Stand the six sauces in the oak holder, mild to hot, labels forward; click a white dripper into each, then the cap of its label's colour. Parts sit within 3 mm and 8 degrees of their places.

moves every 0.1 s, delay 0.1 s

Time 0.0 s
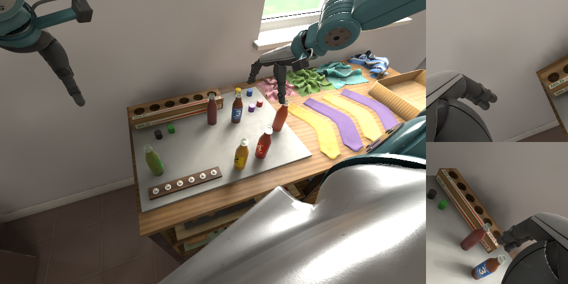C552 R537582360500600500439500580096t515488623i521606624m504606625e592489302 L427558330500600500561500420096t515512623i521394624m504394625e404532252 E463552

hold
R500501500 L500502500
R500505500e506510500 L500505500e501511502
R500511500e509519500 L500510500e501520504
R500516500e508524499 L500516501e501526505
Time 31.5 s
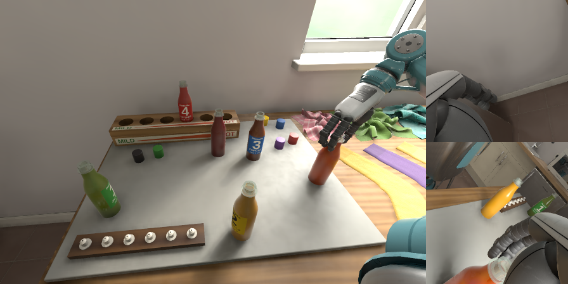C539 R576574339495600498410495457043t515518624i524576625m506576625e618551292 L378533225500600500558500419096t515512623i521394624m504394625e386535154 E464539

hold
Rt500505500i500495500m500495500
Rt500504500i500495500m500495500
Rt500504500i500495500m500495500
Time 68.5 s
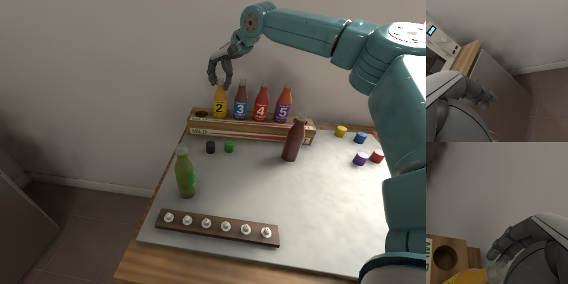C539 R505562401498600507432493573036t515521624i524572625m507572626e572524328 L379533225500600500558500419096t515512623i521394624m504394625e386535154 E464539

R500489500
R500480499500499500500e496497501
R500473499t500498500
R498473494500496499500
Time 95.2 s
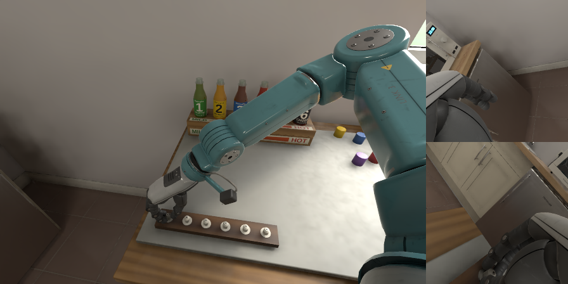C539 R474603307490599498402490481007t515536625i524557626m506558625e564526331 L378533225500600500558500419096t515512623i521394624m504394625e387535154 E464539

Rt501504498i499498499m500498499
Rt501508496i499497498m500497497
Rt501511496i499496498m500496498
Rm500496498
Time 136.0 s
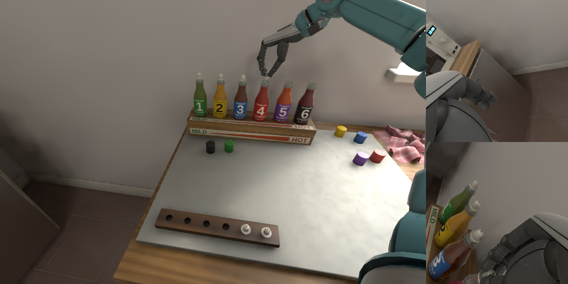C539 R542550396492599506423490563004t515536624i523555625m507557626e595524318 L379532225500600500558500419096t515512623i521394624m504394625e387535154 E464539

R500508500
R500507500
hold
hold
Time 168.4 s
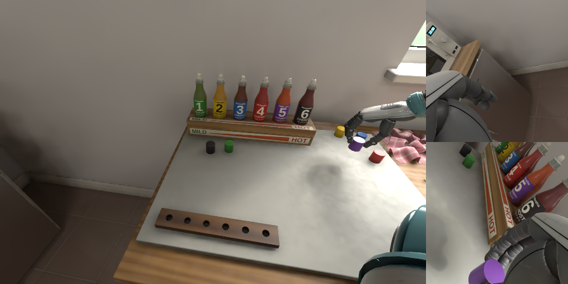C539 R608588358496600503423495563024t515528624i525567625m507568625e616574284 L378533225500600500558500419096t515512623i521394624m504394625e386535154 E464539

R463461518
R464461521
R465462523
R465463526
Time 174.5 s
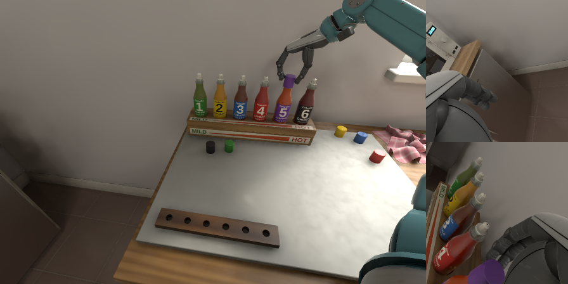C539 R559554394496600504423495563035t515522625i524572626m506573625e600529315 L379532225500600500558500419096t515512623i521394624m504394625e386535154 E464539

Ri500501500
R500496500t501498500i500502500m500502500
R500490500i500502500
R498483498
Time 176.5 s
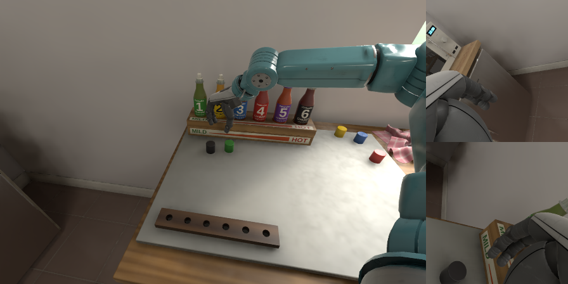C539 R503584370497600504432495574044t515517625i524576626m506576625e589527322 L379532225500600500558500419096t515512623i521394624m504394625e386535154 E464539

R486526501
R494514502
R499505501
R500501500500501500500
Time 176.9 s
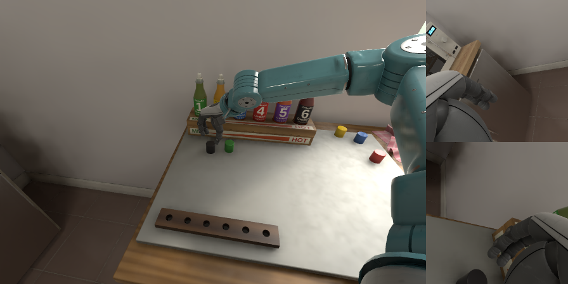C539 R498593370497600504434495575044t515517625i524576626m506576625e582527326 L379532225500600500558500419096t515512623i521394624m504394625e386535154 E464539

R500500500
hold
R500501501
R500508501
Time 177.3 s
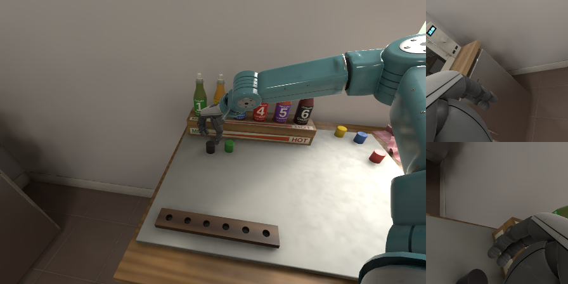C539 R498593370497600504435495576044t515517625i524576626m506576625e581527326 L379532225500600500558500419096t515512623i521394624m504394625e386535154 E464539

R500516501
R500520500
R500519500
R500512500
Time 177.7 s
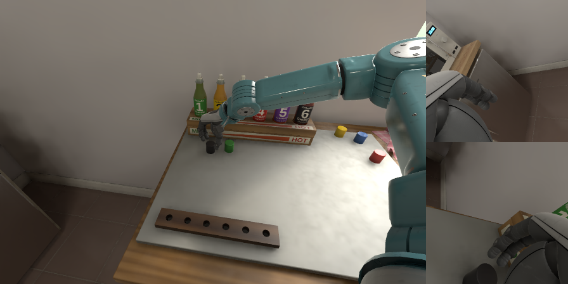C539 R498599370497600504435495576044t515517625i524576626m506576625e580529327 L379532225500600500558500419096t515512623i521394624m504394625e386535154 E464539

hold
hold
Rt500504500i500496500m500497500
Rt500506500i500494500m500495500
Rm500495500
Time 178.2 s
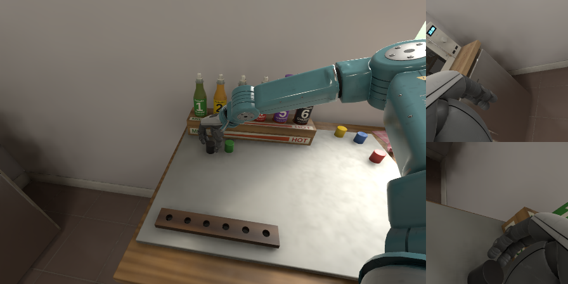C539 R497602370497600504435495576041t515519625i524574626m506575625e580530327 L379532225500600500558500419096t515512623i521394624m504394625e386535154 E464539

Rt500505500i500494500m500495500
Rt500505500i500494500m500495500
Rt500505500i500494500m500495500
Rt500505500i500494500m500495500
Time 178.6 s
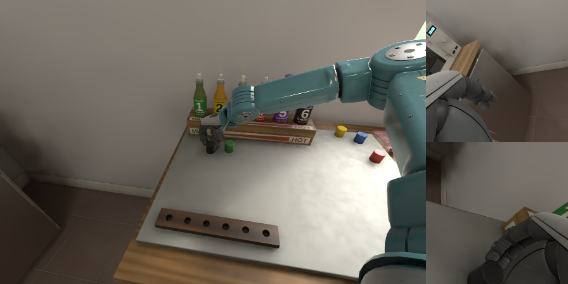C539 R498602370497600504435495576028t515525625i524567626m506568625e580530327 L379532225500600500558500419096t515512623i521394624m504394625e386535154 E464539

Rt500500499i499499500m500495500
Rt500504499i499497499m500499499
Rt500510498i499495499m500498499
Rt501515497i499493498m500497498
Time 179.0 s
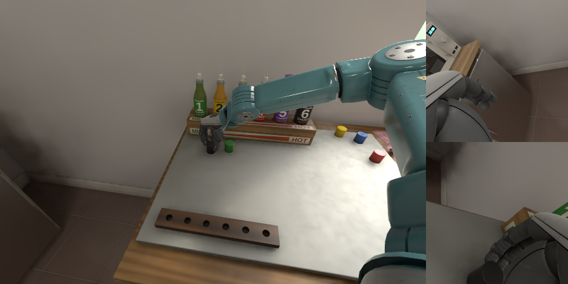C539 R498602370497600504435495576027t515524625i524566626m506566625e580530327 L379532225500600500558500419096t515512623i521394624m504394625e386535154 E464539

Rt501512497
hold
Rt501510498
hold
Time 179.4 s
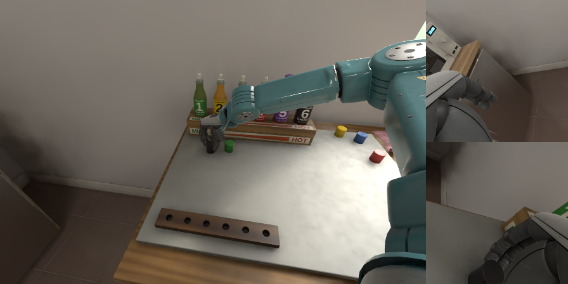C539 R498602370497600504435495576025t515526624i524565626m506566625e580530327 L379532225500600500558500419096t515512623i521394624m504394625e386535154 E464539

hold
R500493500
R502485500t501512497
R511474500m500496499e516498492
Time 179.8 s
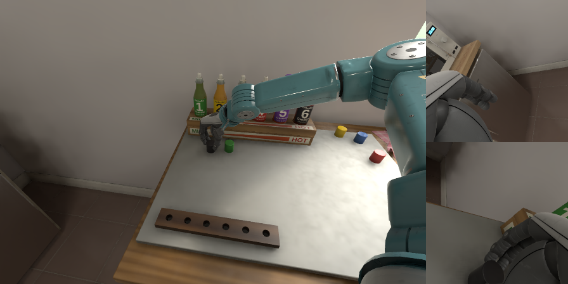C539 R498600370497600504435495576025t515526625i524565626m506566625e580529327 L379532225500600500558500419096t515512623i521394624m504394625e386535154 E464539

R521467500i499493498
R532463500
R538463500t501513497i499492498m500495498
R542465501t502514497m500494498
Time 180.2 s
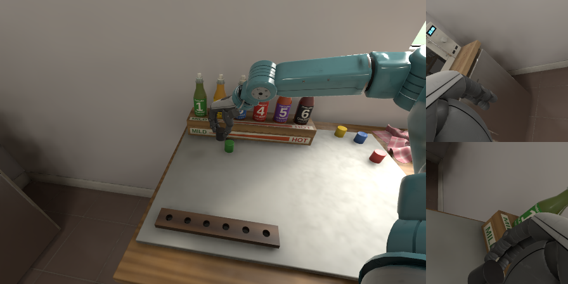C539 R506588370497600504435495576025t515526624i524565626m506566625e589528322 L379532225500600500558500419096t515512623i521394624m504394625e386535154 E464539

R544466503500500500500
R545467504
R545467505
R545468506
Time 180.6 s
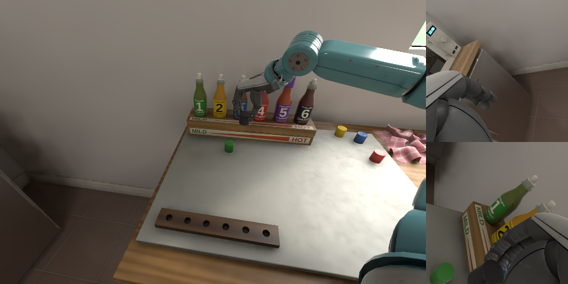C539 R526572372496600504435494576024t515526625i524565626m506566625e603535313 L379532225500600500558500419096t515512623i521394624m504394625e386535154 E464539

R545468508
R545468509
R545468511
R545469513
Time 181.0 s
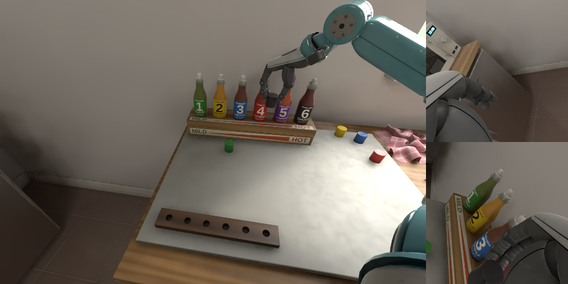C539 R545558375496600504435494576024t515526625i524565626m506566625e608540308 L379532225500600500558500419096t515512623i521394624m504394625e386535154 E464539

R545470516
R544472519
R544476522
R541483524
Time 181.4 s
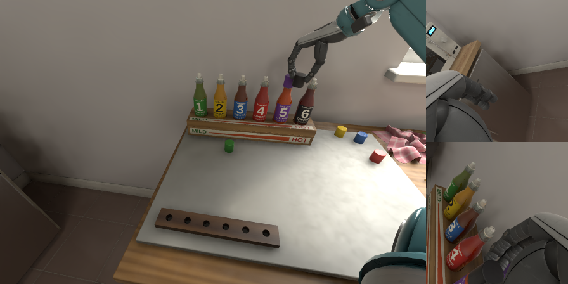C539 R563546382496600504435494576024t515526625i524565626m506566625e608538308 L379532225500600500558500419096t515512623i521394624m504394625e386535154 E464539

R537490524
R526499519
R515505512
R506505505
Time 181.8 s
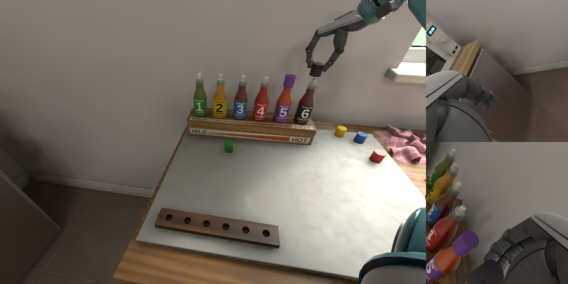C539 R577543390496600504435494576024t515526625i524565626m506566625e605530310 L379532225500600500558500419096t515512623i521394624m504394625e386535154 E464539

R502502502
hold
hold
hold
R499506500
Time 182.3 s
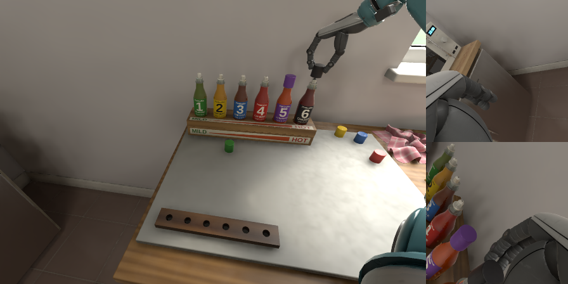C539 R578544391496600504435494576024t515526625i524565626m506566625e604530311 L379532225500600500558500419096t515512623i521394624m504394625e386535154 E464539

R499512501
R500515501
R501514500
R500513499
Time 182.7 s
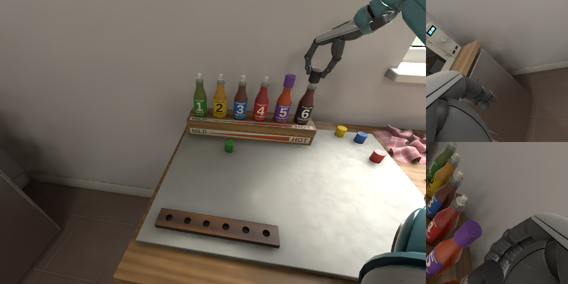C539 R578549392496600504435495576024t515526625i524565626m506566625e605533310 L379532225500600500558500419096t515512623i521394624m504394625e386535154 E464539

R500512500
R500508500
hold
hold
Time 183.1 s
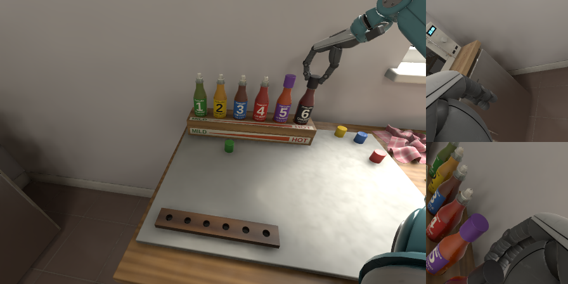C539 R578553392496600504435494576024t515526625i524565626m506566625e607535309 L379532225500600500558500419096t515512623i521394624m504394625e386535154 E464539

hold
R500504500t501518495i498489497m499493498
R500508500t503531488i497483494m499487494
R501512500t505541481i496478491m499481491
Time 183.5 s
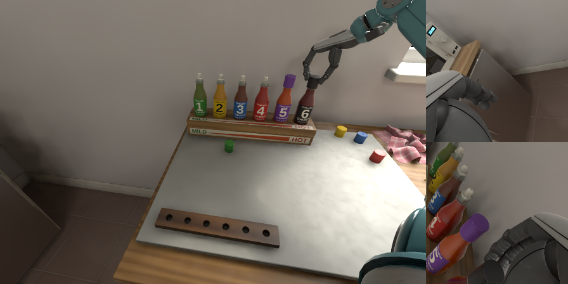C539 R577553392496600505435494576024t515527625i524565626m506566625e607536309 L379532225500600500558500419096t515512623i521394624m504394625e386535154 E464539

R501515501
R501517501i497478491
R501518501t506540481
Ri497478492
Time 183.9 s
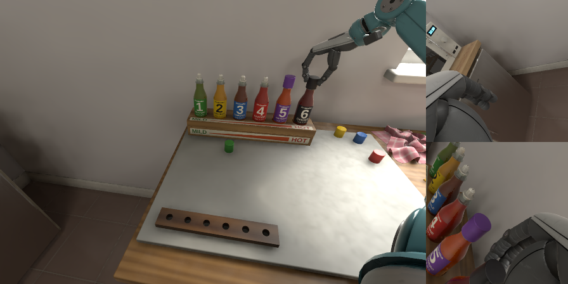C539 R577554392496600506435493576022t514528624i525564625m506565624e607537309 L379533225500600500558500419096t515512623i521394624m504394625e386535155 E464539

hold
R502510501
R502505501
R501504501
hold
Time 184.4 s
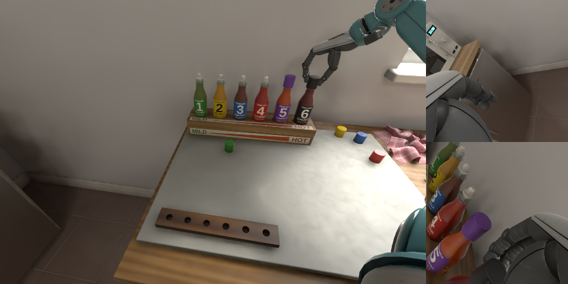C539 R577554392496600505435494576021t515528624i526564625m506565624e607537309 L379532225500600500558500419096t515512623i521394624m504394625e386535155 E464539

hold
R501499501t504535486i495482494m500484494
R501495501t504529489i496485495m500487495
R500493500t503525491i497487495m500489496
R500493499t502520494i498489497m500491497
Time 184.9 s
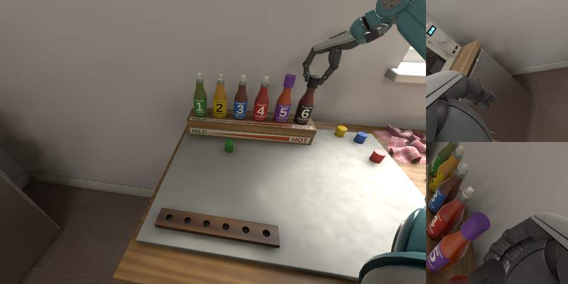C539 R578554392497600504435495576022t515528624i525565626m506565625e607536309 L379532225500600500558500419096t515512623i521394624m504394625e386535154 E464539

hold
Rt502519494
Rt502518495i497490497m500492497
hold
